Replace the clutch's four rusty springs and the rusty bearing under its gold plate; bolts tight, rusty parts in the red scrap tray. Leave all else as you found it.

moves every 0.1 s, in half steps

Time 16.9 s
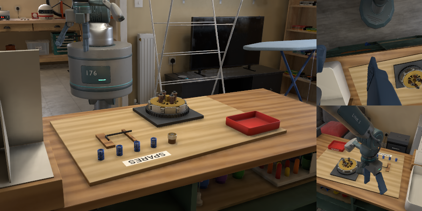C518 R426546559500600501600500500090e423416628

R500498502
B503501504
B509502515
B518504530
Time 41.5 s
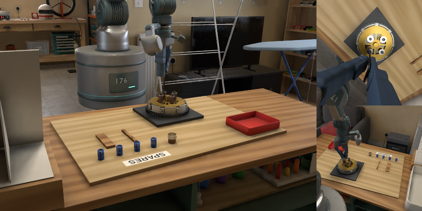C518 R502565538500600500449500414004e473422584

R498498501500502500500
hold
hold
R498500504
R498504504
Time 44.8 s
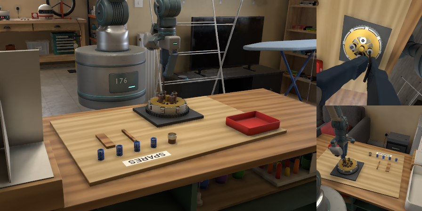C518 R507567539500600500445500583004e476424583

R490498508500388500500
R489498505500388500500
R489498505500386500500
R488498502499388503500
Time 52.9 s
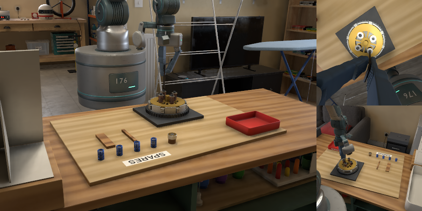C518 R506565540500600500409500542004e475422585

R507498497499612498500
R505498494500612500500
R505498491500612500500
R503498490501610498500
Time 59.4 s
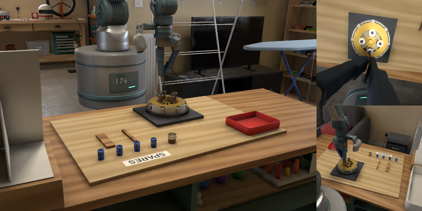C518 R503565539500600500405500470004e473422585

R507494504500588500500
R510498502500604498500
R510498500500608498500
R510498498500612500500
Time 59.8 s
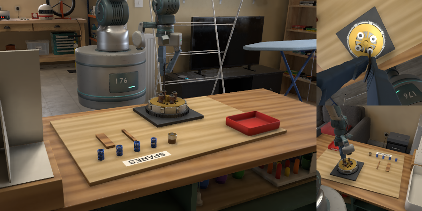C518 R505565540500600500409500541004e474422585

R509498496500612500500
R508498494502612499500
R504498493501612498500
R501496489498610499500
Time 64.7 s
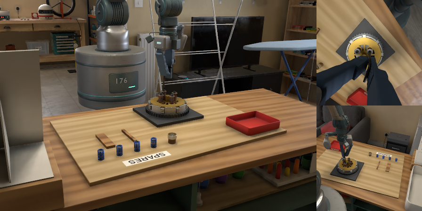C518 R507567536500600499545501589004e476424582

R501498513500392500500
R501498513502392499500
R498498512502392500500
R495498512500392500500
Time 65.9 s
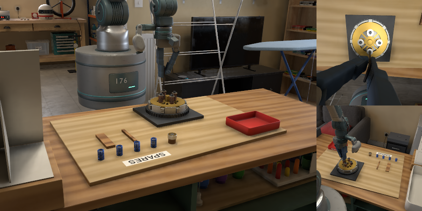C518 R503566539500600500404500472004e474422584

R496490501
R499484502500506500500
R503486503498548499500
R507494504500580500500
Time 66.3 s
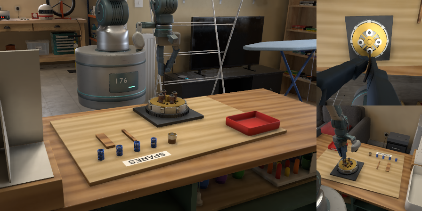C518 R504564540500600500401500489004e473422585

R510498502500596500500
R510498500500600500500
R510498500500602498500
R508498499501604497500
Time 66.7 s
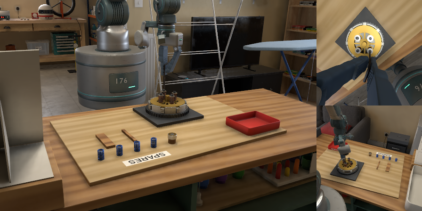C518 R506565539500600500420500560004e474422585

R507498496502606499500
R506498492500606500500
R504498491500604500500
R501498492500598500500
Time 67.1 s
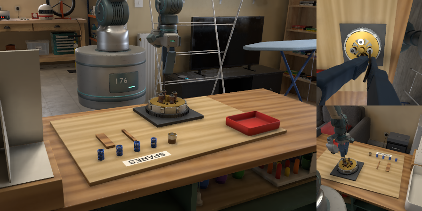C518 R508565537500600500487500599004e475423584

R499498494500580498500
R500498496500558498500
R500498498500532500500
R498498500
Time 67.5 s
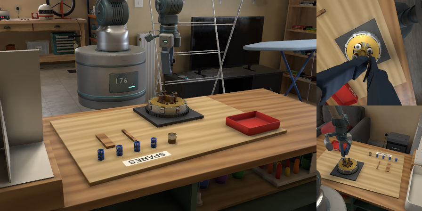C518 R508565536500600500523500597004e475423583

hold
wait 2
R499500502498502500500
R499502502
R499506502
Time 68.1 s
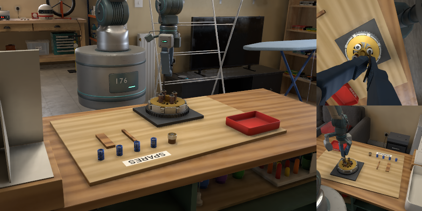C518 R508565537500600500524500597004e476423583

R498508500
R498506500
hold
hold
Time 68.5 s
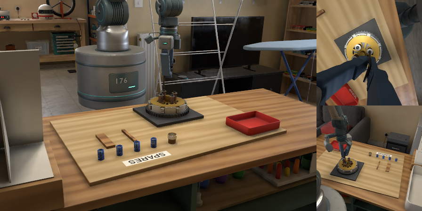C518 R507566536500600500524500597004e476424583

R499500504500474500500
R500500508500446500500
R498498511500420500500
R497498512502404500500
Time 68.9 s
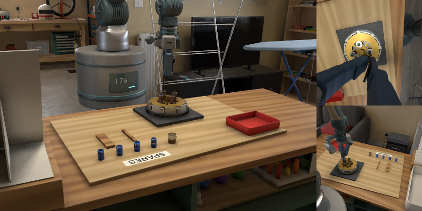C518 R507566538500600499488500599004e476424583

R495498511502398500500
R492498510500396500500
R491498509500396500500
R489498507500396500500
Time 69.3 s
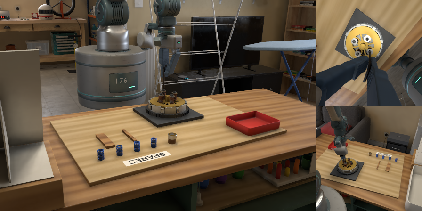C518 R506566539500600500422500562004e475423584

R489498506500396500500
R488498504498400501500
R490498503499418502500
R492496501500442502500
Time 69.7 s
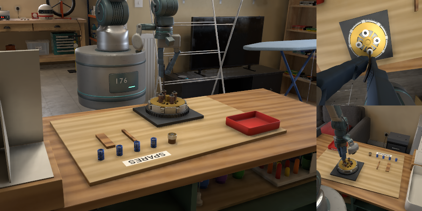C518 R504566540500600500400500495004e474423584

R496486502
R500478502500506500500
R508482501500548500500
R516492500500584498500
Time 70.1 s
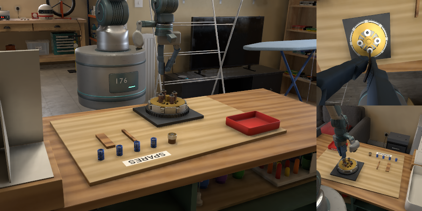C518 R504563540500600500400500499004e473421586

R520498496500604498500
R519498495500610500500
R519498493500610500500
R517498493499612498500
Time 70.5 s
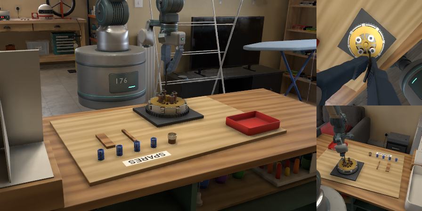C518 R509563538500600500430500572004e476423585

R514498491500612497500
R512496489501610498500
R511496487501610498500
R510498487500612500500
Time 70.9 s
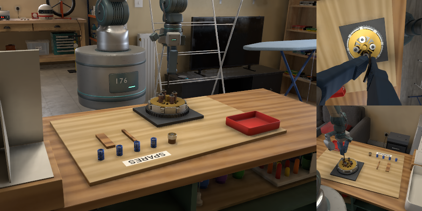C518 R512563536500600500507500600004e477424584

R505498488500612500500
R502498487499610498500
R501498488499610498500
R499498490499612498500
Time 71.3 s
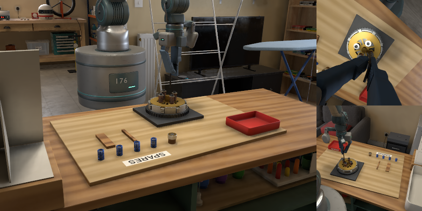C518 R513564533500600500579500561004e478425582

R498498493500612500500
R497498496500610500500
R497498497499610498500
R496498500498610498500
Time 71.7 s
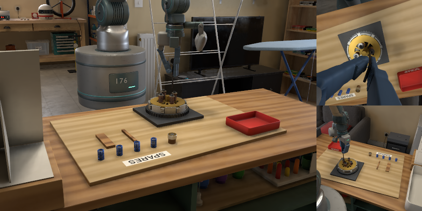C518 R513564531500600500598500482004e478425581

R494498503500610500500
R496500506500612500500
R496504508500612500500
R493506510500608500500
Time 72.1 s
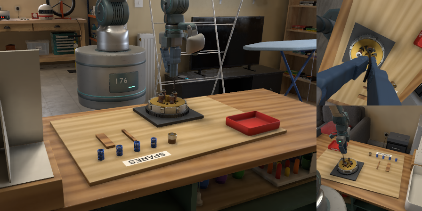C518 R512564532500600500552500414004e478425581

R494506510499588502500
R495504507499564502500
R497500505500536500500
hold
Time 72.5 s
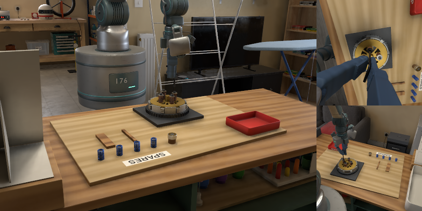C518 R511566533499600500504500400004e478425581

hold
hold
R502500500500500500500
hold
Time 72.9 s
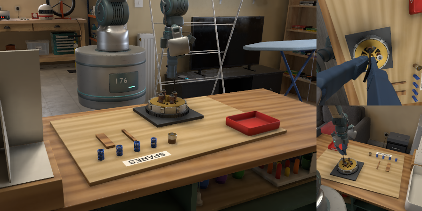C518 R512566533499600500503500400004e478426581

R502500502
R500502502
R498506502
R498508502
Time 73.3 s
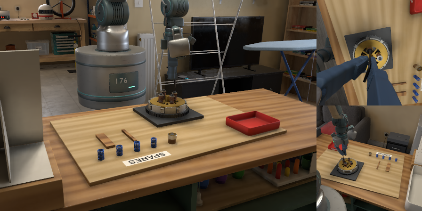C518 R512567533499600500503500400004e479426581

R498506502
hold
hold
R500500500500484500500
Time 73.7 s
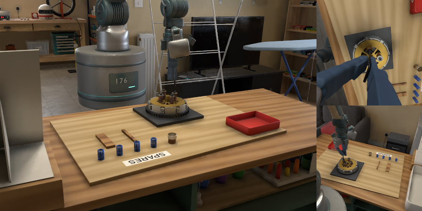C518 R512567533499600500505500400004e479426580

R500500498500466500500
R500500498500458500500
R500500498500456500500
R500500498500456500500
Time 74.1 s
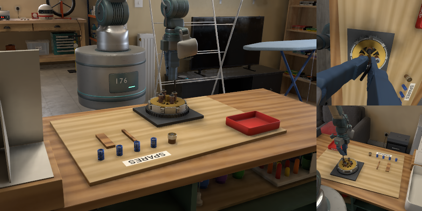C518 R512567532499600500535500406004e479427580

R503500499500454500500
R503500499500454500500
R502500501500454500500
R502500501500454500500
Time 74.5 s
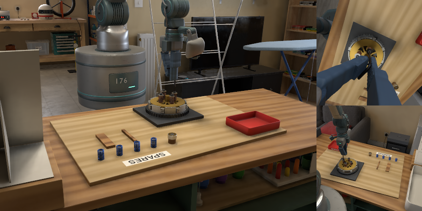C518 R513567531499600499561500421004e479427580

R502498501500458500500
R500498503500472500500
hold
hold
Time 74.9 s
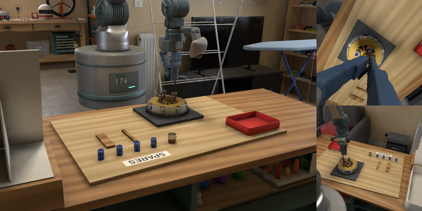C518 R513567531500600499571500430004e479427580

R503498503501466501500
R504498501501432501500
R507498502500406500500
R508498502500390500500
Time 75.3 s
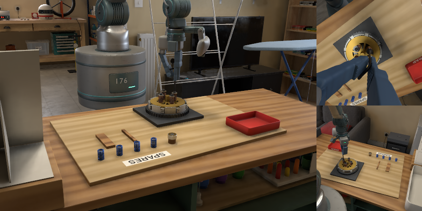C518 R514567531500600499597500475004e480427580

R510498505501384502500
R509498507500384502500
R507498509500382502500
R505498510500382500500
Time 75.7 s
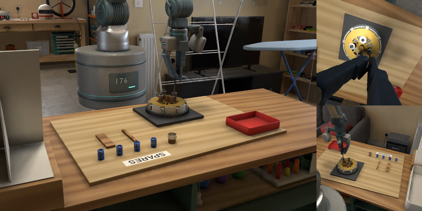C518 R517567532500600498582501557004e481427580

R503498511502384501500
R502498513501386501500
R499498513500384503500
R497498512498384501500
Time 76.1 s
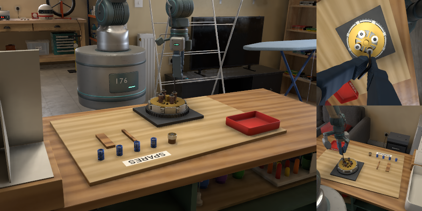C518 R518567534501600499510500600004e481427581

R496498511500384502500
R494498510500384502500
R491498510500384502500
R489498508500384500500
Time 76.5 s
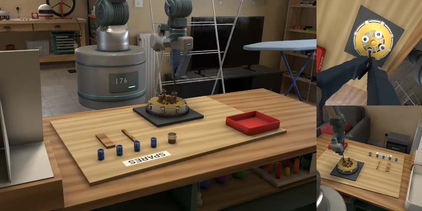C518 R516567536501600501430500572004e481426582

R488498506500384500500
R488498504498386501500
R487498502498386501500
R489498499498390500500
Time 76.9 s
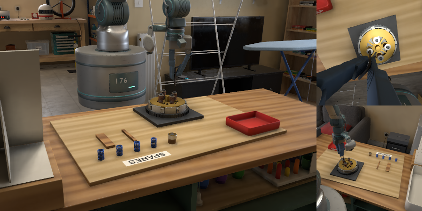C518 R514567537500600501400500493004e480426582

R490498498500410500500
R494498499500438500500
R499498502498494499500
R505498504498544499500
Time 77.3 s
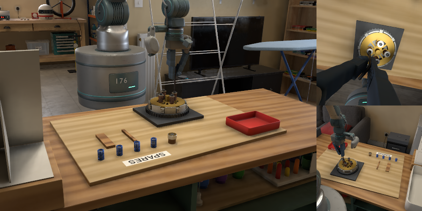C518 R513567536500600501405500468004e479426582

R505498504501564498500
R505498504501560498500
R504492503500544500500
R502484502500534500500
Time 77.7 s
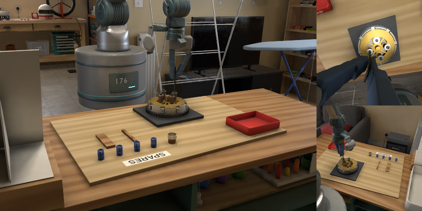C518 R515567537500600501400500507004e480426582

R504484502502554498500
R506492501500584498500
R508498498500600500500
R509500496500606500500
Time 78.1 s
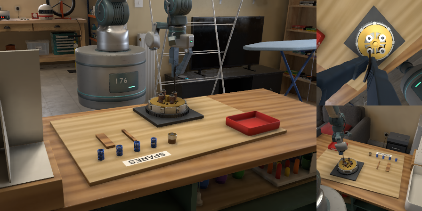C518 R516565536501600501424500565004e480425583

R508498494502608499500
R505498491501608499500
R501498491500608500500
R501498492498608499500
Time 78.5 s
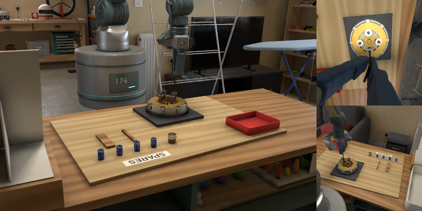C518 R517566534501600500496500600004e481426582

R499496492498610498500
R497496490500610498500
R495498491500610500500
R494498492500608500500
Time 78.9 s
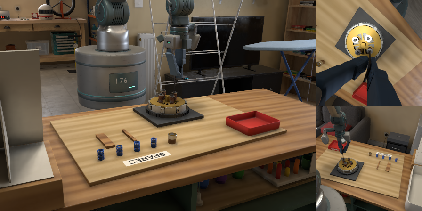C518 R517566532500600499571500570004e481427581

R491496495499608498500
R488496496500610497500
R488498498501610498500
R488498499500608500500
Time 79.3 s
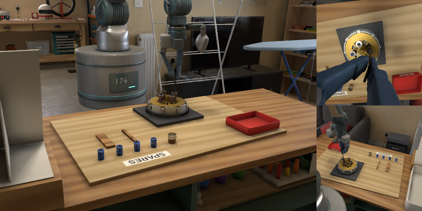C518 R515565531500600499600500495004e480427580

R488498501500608500500
R488498504500608500500
R488498507500608500500
R489496509500610500500
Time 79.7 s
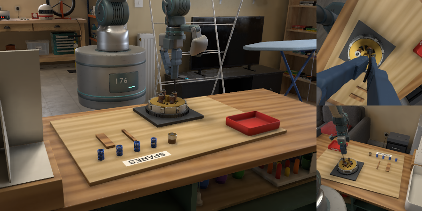C518 R513566532499600500565501424004e479426580

R493496510499610499500
R493498510498608499500
R495498513500608500500
R498498512500604500500
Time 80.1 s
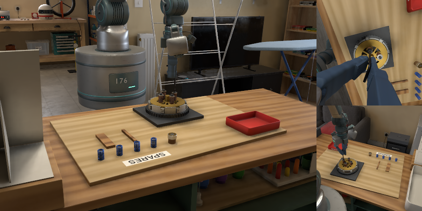C518 R512565534499600500488500401004e478425581

R500498510500586500500
R500498508500564500500
R500498504500534500500
R499498503500510500500
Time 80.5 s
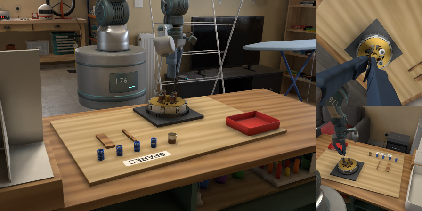C518 R512565535499600500451500413004e478425582

R499498503500502500500
hold
hold
R498500501
R498502501
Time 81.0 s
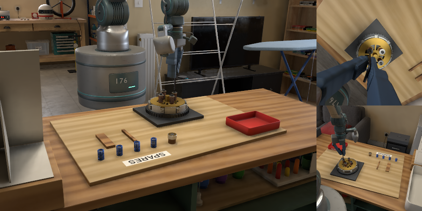C518 R512566535499600500450500413004e478425582

R498506501
R498508501
R498506501
hold
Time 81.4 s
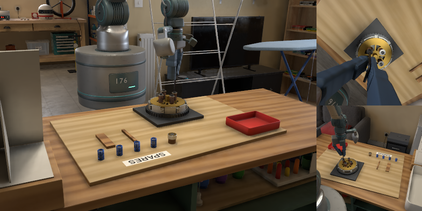C518 R512567535499600500450500413004e479426581

hold
R497500499500474500500
R498500497500442500500
R499500494500418500500
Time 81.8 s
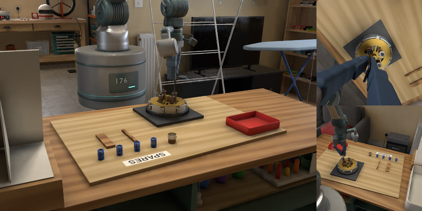C518 R512567534499600500469500405004e479426581

R499500492500402500500
R501500492500394500500
R504500492500392500500
R506500493500392502500
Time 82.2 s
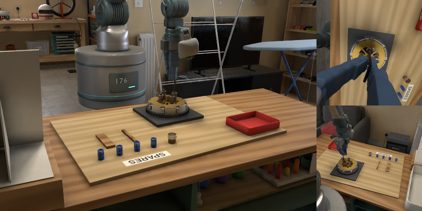C518 R512567532499600500543500410004e479427580

R507500495500394500500
R508500496498392499500
R509500498499392498500
R510500501500392500500
